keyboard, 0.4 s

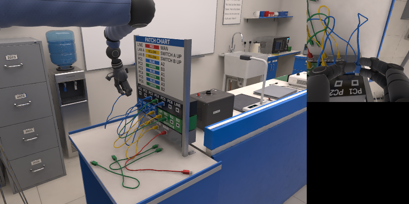R -171 411 1276, 16 96 23, -56 -10 82, 7, tips 0 -16 158, 15 11 160, -15 15 161. Base. Camera 1464, -1 34 94, 100 2 0

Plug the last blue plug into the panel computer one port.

> d27 f10 w18 x7 thumb 0 -2 2 index 0 1 1 middle 0 2 1
